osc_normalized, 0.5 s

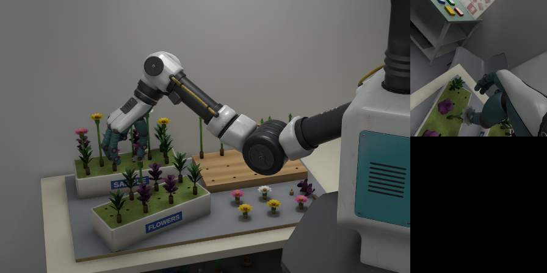R 635 -167 221, 5 -2 -100, 58 82 1, 44, tips 15 17 124, 24 76 125, 6 77 125, -10 41 66, -21 39 59. Base. Camera -163 1013 989, 40 -79 -46, -90 -44 -2

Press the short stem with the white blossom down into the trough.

[0.000, -0.001, -0.116, 0.000, 0.000, 0.000, 0.08, 0.000, 0.000, 0.000, 0.000, 0.000, 0.000, 0.000, 0.000, 0.000, 0.000, 0.000, 0.000, 0.000, 0.000, 0.000, 0.000, 0.000, 0.000]
